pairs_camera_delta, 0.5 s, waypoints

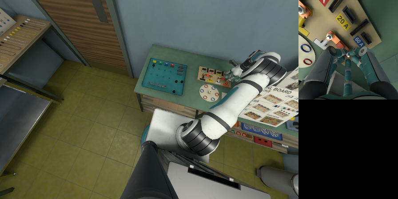R 715 -189 891, 0 36 93, 92 36 -14, 20, tips 0 -18 146, 17 -6 146, 11 15 147, -11 14 147, -17 -6 147. Base. Camera 818, 0 -36 -93

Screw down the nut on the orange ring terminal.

position x=+0 y=+0 z=+0 rotation rx=+0.4 ry=-21.8 rz=-55.8 grip=-1 thumb thumb_x=+0 thumb_y=+1 thumb_z=+0 index index_x=-1 index_y=+0 index_z=+0 middle middle_x=+0 middle_y=-1 middle_z=+0 ring ring_x=+0 ring_y=+0 ring_z=+0 little little_x=+0 little_y=+0 little_z=+0 | base forward=+0 left=+0 turn_left=+0.0
